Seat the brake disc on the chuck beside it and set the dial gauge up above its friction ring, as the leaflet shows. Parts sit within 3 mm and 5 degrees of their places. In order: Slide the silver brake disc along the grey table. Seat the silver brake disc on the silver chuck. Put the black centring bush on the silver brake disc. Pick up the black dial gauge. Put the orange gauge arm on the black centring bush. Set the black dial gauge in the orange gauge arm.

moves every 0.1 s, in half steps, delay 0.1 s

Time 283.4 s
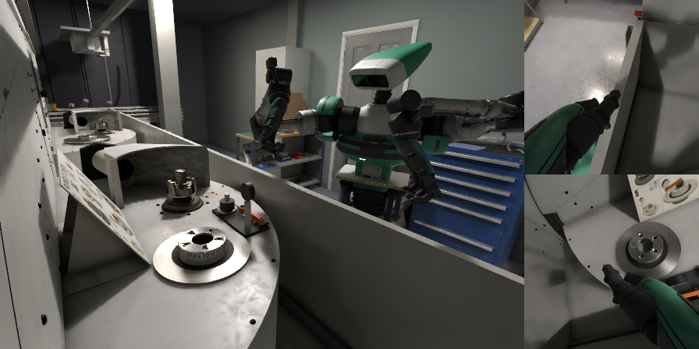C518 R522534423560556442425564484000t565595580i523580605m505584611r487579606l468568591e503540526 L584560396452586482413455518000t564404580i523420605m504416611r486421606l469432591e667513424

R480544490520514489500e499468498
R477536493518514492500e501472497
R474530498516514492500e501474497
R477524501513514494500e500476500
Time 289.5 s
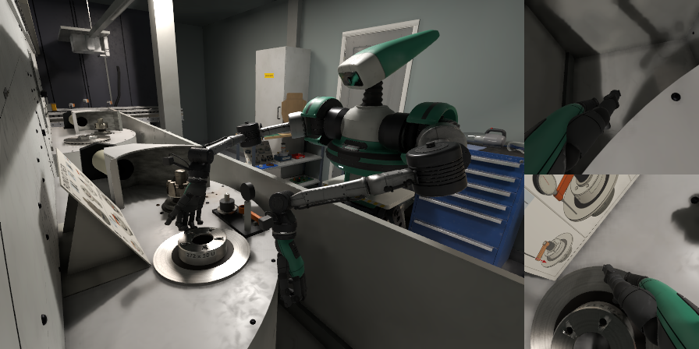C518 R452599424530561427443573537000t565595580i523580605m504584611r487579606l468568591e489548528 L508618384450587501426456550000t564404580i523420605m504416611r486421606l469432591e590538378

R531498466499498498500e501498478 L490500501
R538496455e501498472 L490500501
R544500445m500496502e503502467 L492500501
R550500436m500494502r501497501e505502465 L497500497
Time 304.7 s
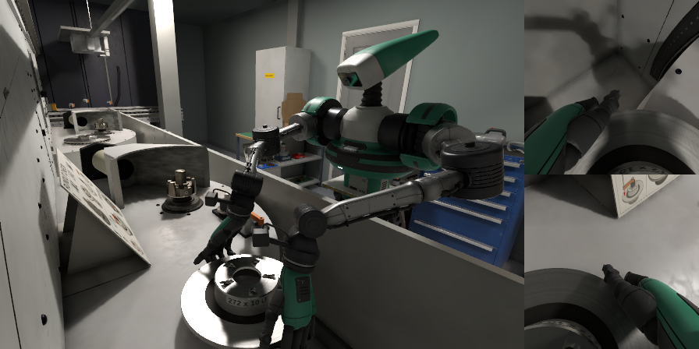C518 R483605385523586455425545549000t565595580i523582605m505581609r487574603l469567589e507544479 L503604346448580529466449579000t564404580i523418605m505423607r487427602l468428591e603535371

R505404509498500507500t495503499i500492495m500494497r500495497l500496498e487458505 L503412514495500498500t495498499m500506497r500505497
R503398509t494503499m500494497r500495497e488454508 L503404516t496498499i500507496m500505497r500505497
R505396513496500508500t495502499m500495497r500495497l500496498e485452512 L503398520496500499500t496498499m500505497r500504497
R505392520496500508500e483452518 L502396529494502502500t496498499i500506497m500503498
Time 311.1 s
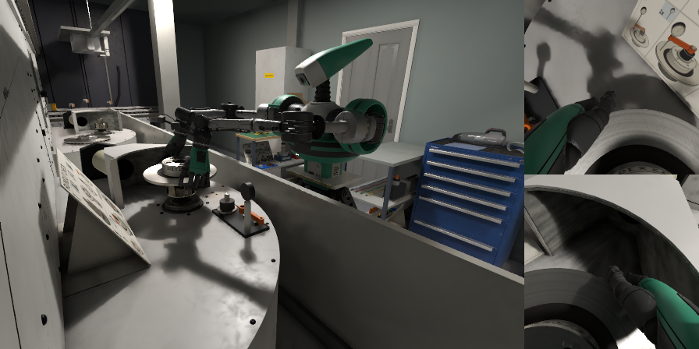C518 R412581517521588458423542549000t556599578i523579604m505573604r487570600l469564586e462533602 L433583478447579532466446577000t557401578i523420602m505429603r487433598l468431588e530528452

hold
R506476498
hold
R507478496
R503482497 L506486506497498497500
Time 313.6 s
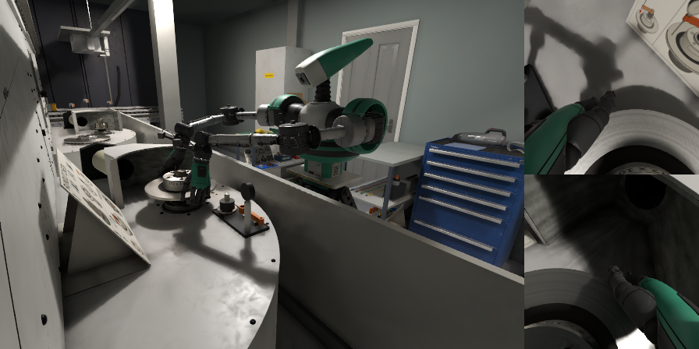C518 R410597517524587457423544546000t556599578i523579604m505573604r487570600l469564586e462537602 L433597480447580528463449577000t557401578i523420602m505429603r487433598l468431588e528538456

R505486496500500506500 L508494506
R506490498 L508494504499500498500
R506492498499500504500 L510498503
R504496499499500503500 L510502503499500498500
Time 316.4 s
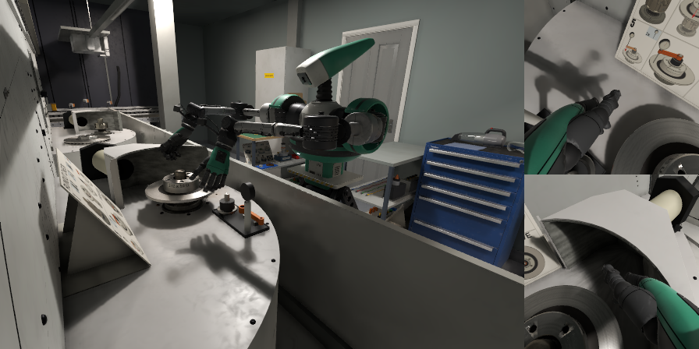C518 R413572524514583447409532525000t564595580i523580605m505584611r487578606l469568591e472532618 L451580474448580530496462593000t564404580i523420605m505416611r487422606l468432591e543529433

R507464527481472513500 L545498508480530511500
R505464528481472513500l498501500 L545498508480530511500
R503464528481472513500 L545498508482528510500
R503466527481472513500 L544500506482528510500
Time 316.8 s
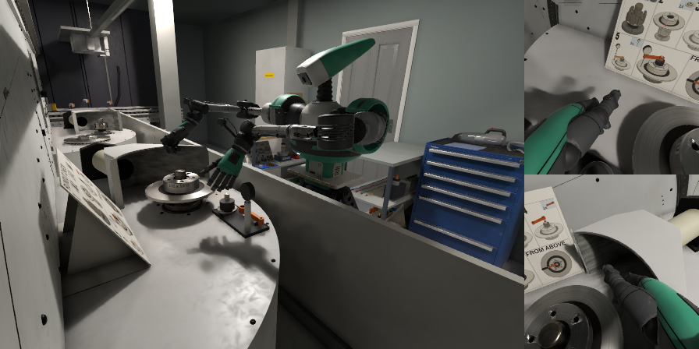C518 R416564526519578440403524501000t564595580i523580605m505584611r487578606l470567591e479531626 L461580474447579531519476595000t564404580i523420605m505416611r487422606l468432591e552527426

R505466520480472511500l498502500 L544500506480528511500
R509466514480472511500l500501500 L544500504482528510500
R510464511481472513500l501500500 L545500501483528512500
R510464511481472513500 L539500502486524509500
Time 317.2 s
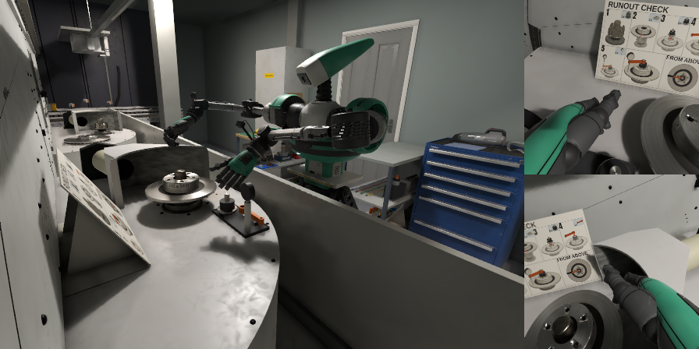C518 R417557531525571434403514478000t564595580i523580605m505584611r487578606l467569591e486530631 L470580476447579531540491591000t564404580i523420605m505416611r487422606l468432591e560526420

R510466511483472512500e510508509 L528498503490518508500
R506472511485476512500 L515498501493510504500
R503480509488482508500 L504500501
R502488506493490504500
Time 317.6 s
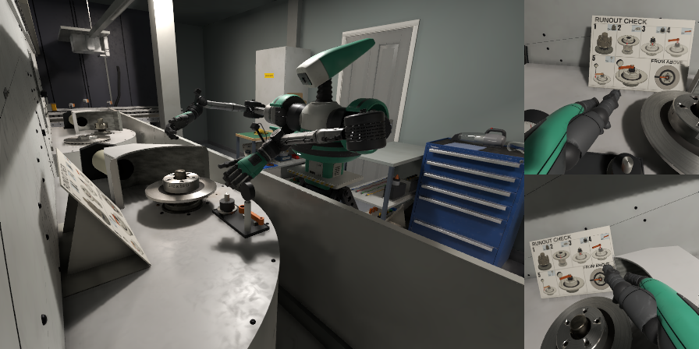C518 R420549533532566431409501459000t564595580i523580605m505584611r487578606l469569591e488531633 L477580476447579531552502585000t564404580i523420605m505416611r487422606l468432591e567525417

hold
hold
hold
hold
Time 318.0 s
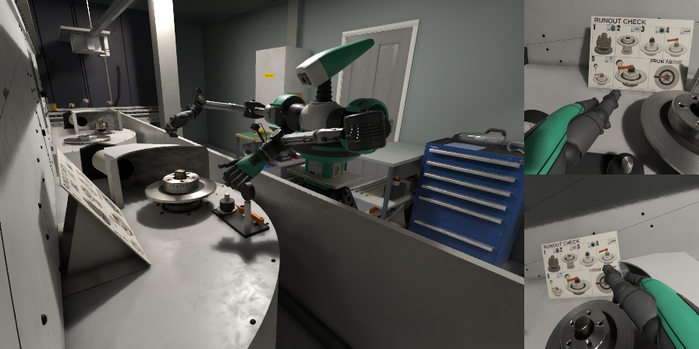C518 R420548534533564431411497455000t564595580i523580605m505584611r487578606l469569591e489531633 L477580476447579531552502585000t564404580i523420605m505416611r487422606l468432591e567525417

hold
R503498501
R505498502 L501498502
hold
hold
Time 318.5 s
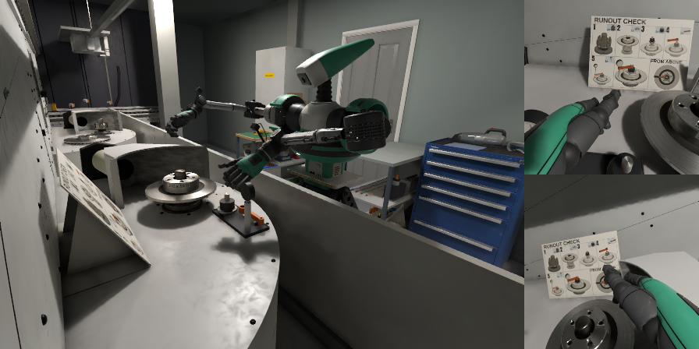C518 R420548534533564431411498455000t564595580i523580605m505584611r487578606l469569591e489531634 L477580476447579531552502585000t564404580i523420605m505416611r487422606l468432591e567525417

L500500500
hold
Lt502502501i500499502
Lt510521514i500494512m500497504r500505499l500501500
Lt506553533i500483518m500492508r501518494l502509497
Lt479581542i500481516m501486511r502532479l506522486
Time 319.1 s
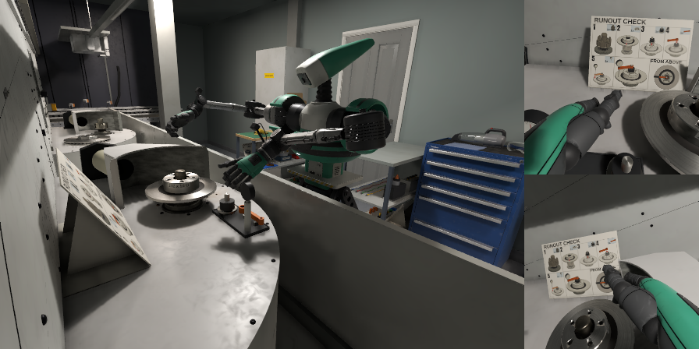C518 R420548534533564431411498455000t564595580i523580605m505584611r487578606l469569591e489531634 L477580476447579531552502585000t568409583i523417609m505415612r487423606l468432591e567525417

Lt444587529i500482506m501481510r503531467l508526476
Lt450559513i500493502r502519471l512519476
Lt466531499i500497500l507506484
Lt488511497r500501494l503502492
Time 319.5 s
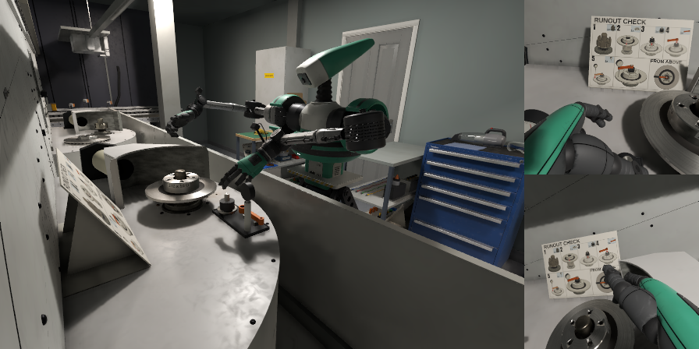C518 R420548534533564431411498455000t564595580i523580605m505584611r487578606l469569591e489531634 L477580476447579531552502585092t529501626i524394624m506395625r490458575l477459569e567525417

Lt493504498r500501495l501500495
Rt502498501i500501502 Ll500501497
Rt512478514i500506511m500503503r500496499l500499500 Lr500500498l500500498
Rt506447533i500517518m501507507r501482495l501493497
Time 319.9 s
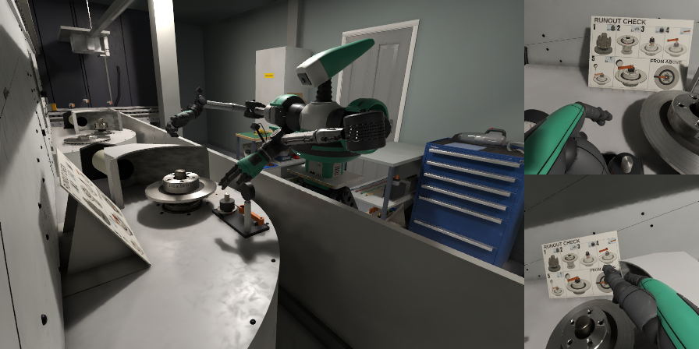C518 R420548534533564431411498455000t565595580i523580605m505584611r487578606l469569591e489531634 L477580476447579531552502585096t515512623i524394624m506393625r490460567l479461560e567525417

Rt478420542i500523515m501517512r502468480l505478487
Rt443414529m501518510r503469467l509473476
Ri500504502m501511505r502481471l512481476
Rt470469499i500500501m501506502l508492485
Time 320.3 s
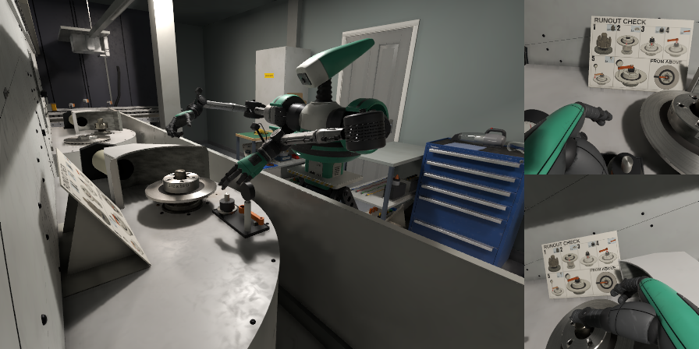C518 R420548534533564431411498455069t551519624i524605624m506600623r489547586l472547578e489531634 L477580476447579531552502585096t515512623i524394624m506393625r490459566l479461559e567525417

Rt492489497i500501500r500499494l502498493
Rt495496499m500502501r500499495l501499495
hold
Rr500500498l500500498
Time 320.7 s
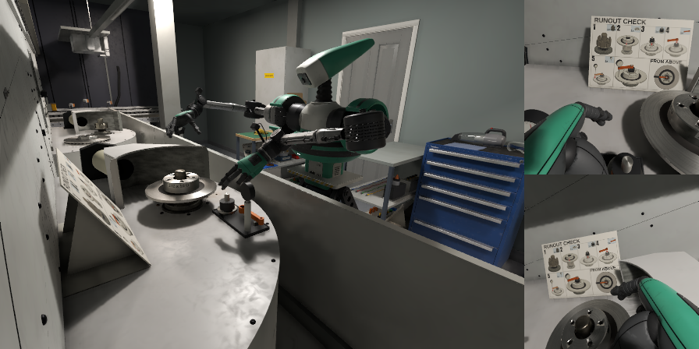C518 R420548534533564431411498455096t519488623i523604625m507607625r490541569l479539562e489531634 L477580476447579531552502585096t515512623i524394624m506393625r490459566l479461559e567525417

Rr500500499
Rt499500500
L496506501t500488502i500505501m500506500
L489520504t500483502i500510501m500511500
L481542506501500497500i500512500m500513500
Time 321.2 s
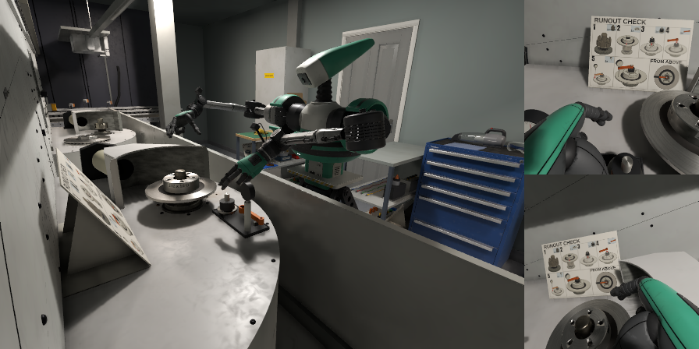C518 R420548534533564431411498455096t515488623i523603625m506607625r490541566l478539560e489531634 L476580476447579531552502585096t515510623i523396625m506395625r490459566l479461559e566526417

L474564511t500494500i500512500m500513500
L474574511t500497500i500505500m501505500
L484574508t500498500m501500500
L493560504t500499500i500502500m500502500
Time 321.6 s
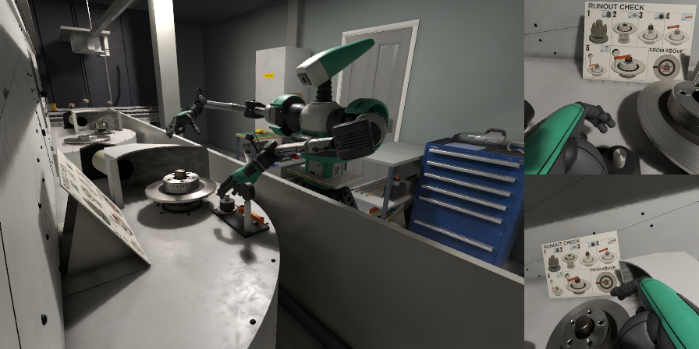C518 R420548534533564431411498455096t515488623i523603625m506607625r490541566l478539560e489531634 L471592478448580531552501585071t515496624i523410625m506410625r490459566l479461559e560532420

L499544503
L498526501
L500512500
hold
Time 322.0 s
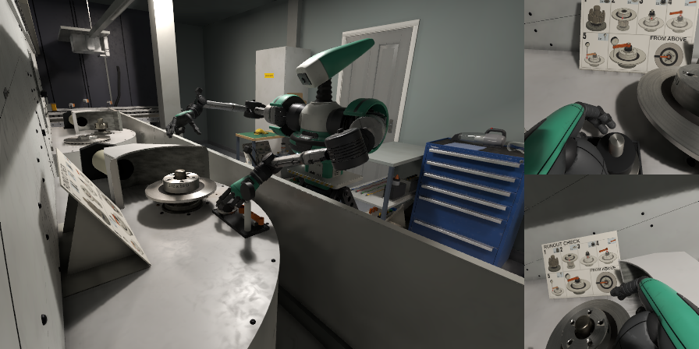C518 R421548534533564431411498455096t515488623i523603625m506607625r490541566l478539560e489531634 L470602479448579531552501585068t515495624i523412625m506411625r490459566l479461559e558538422

hold
Lt500495500i500505500m500505500
Lt500490500i500511500m500511500
Lt500489500i500512500m500512500
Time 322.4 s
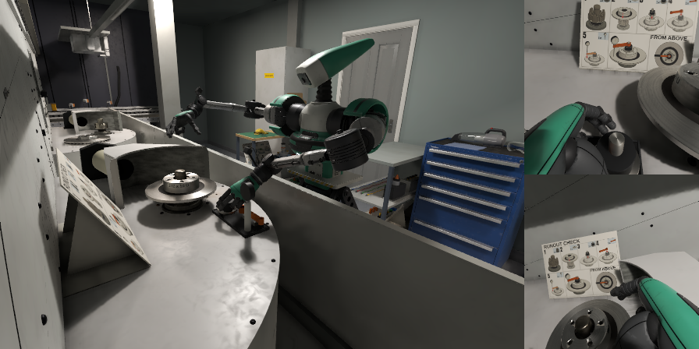C518 R420548534533564431411498455096t515488623i523603625m506607625r490541566l478539560e489531634 L470603479448579531552501585063t515492624i523415625m506414625r490459566l479461559e558538422

L500500500t500494500i500510500m500510500
Lt500494500i500499500m500499500r500500499
Lt501481497i499504499m500504498r500500497l500500498
Lt502468493i499510498m500510496
Lt503467492i499513497m500513496r500500497l501500497
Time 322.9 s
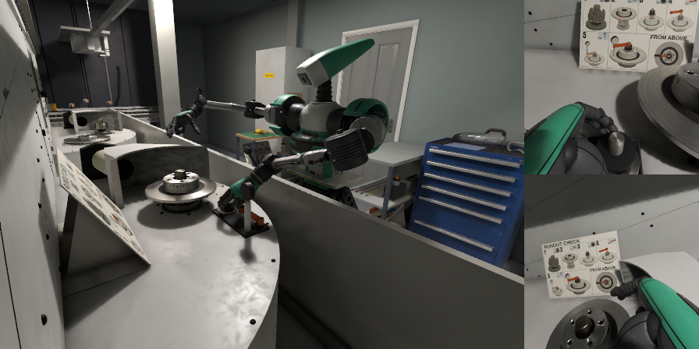C518 R420548534533564431411498455096t515488623i523603625m506607625r490541566l478539560e489531634 L470603479448579531552501585051t515488625i523422625m506421625r490459565l479461559e558539422

Lt503465491i499519496m500518495r500500497
Lm500519495l501499498
Lr500500497l500500498
Li498517497m499517496l500500498
Lt502466491i498516497m499516496r500499497l500500498
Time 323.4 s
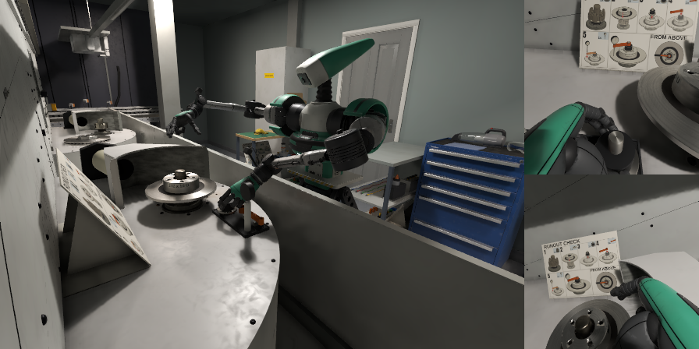C518 R420548534533564431411498455096t515488623i523603625m506607625r490541566l478539560e489531634 L470603479448579531552500585048t515486624i524423625m507422625r490460560l479460555e558539422

L499490498t502468492i498515497m499515496r500499497l500499498
L499470498t502470493m500514496l500499498
L494444502i499514498r500499498l500499498
L487414506t504472494e496450501
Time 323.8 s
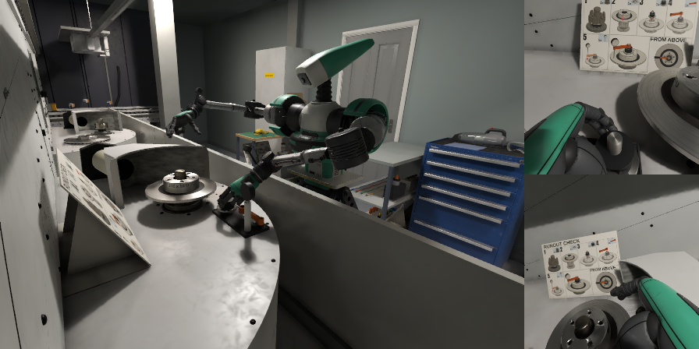C518 R420548534533564431411498455096t515488623i523603625m506607625r490541566l478539560e489531634 L470599479448579531552501585048t514486624i523423625m506422625r490459557l478459552e558537421

L475400515r500499499l500499499
L460400520r500499499
L446410523t503473495i499513498m500514497
L433420527
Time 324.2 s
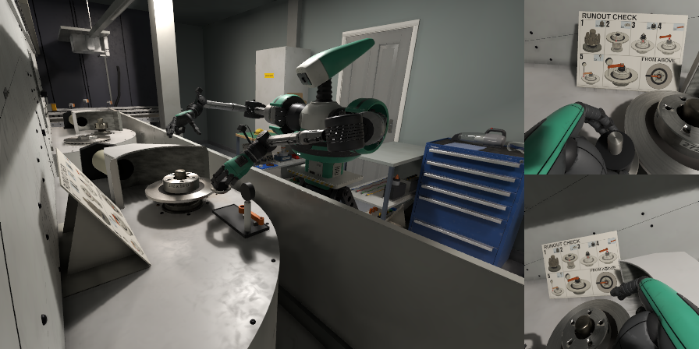C518 R421548534533564431411498455096t515488623i523603625m506607625r490541566l478539560e489531634 L464580482448579531552501585049t514486624i524423625m506422625r490458556l478458551e556527423

L424434530
L416444533
L411452537t504474495
L409460538
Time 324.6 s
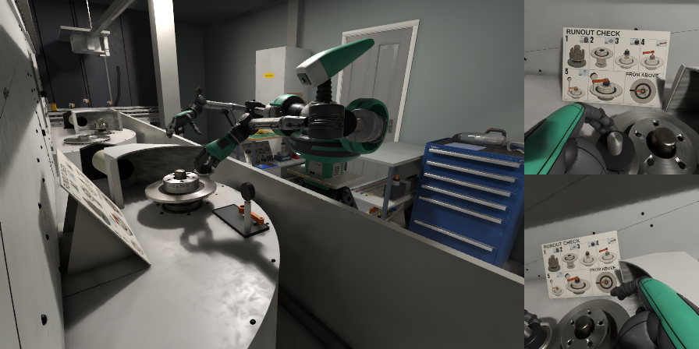C518 R420548534533564431411498455096t515488623i523603625m506607625r490541566l478539560e489531634 L447567489448580531552500585049t514486625i524423625m506422625r490457556l478458551e545522432

L413472536501500502500t505472494
L420482532t504471494i498514498m499514496
L434492525e464520555
L453498518i499514497e474528541
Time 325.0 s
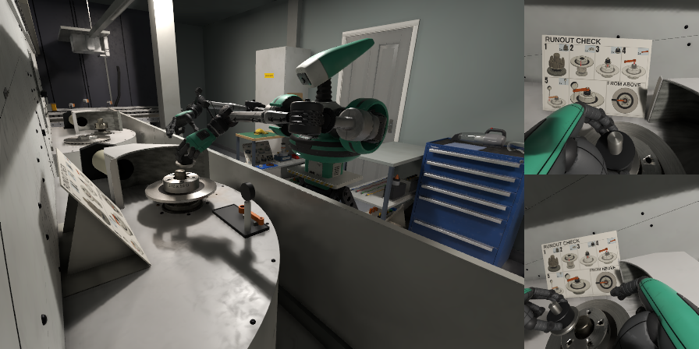C518 R420548534533564431411498455096t515488623i523603625m506607625r490541566l478539560e489531634 L429563496449580532553500585049t515486625i523423626m506422625r490457556l478458551e534521446

L474502509
L491502503
hold
L502496499t503470493
